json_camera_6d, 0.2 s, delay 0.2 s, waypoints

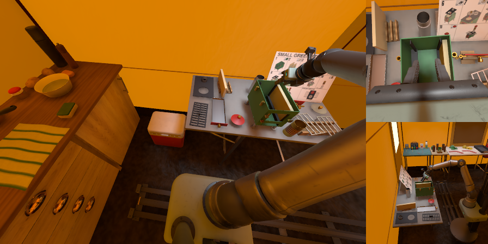R 521 -208 657, 4 2 100, 100 6 -4, 35. Base. Camera 667, 0 -57 -82
{"arm": {"position": [0.521, -0.208, 0.657], "rotation": [0.064, -0.998, 0.020, 0.997, 0.063, -0.045], "gripper": 0.035}, "base": [0.000, 0.000, 0.000]}

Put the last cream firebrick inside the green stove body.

{"arm": {"position": [0.399, -0.271, 0.713], "rotation": [0.077, -0.997, 0.011, 0.996, 0.076, -0.054], "gripper": 0.042}, "base": [0.000, 0.000, 0.000]}
